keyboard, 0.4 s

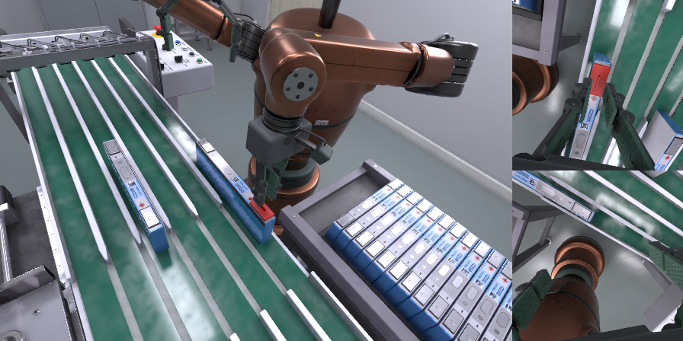R -99 265 627, 0 100 0, -99 0 15, 138. L 67 424 353, 0 100 0, -80 0 -59, 20. Camera 577, 8 71 70, 99 -11 0

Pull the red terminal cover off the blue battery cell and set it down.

L> f21
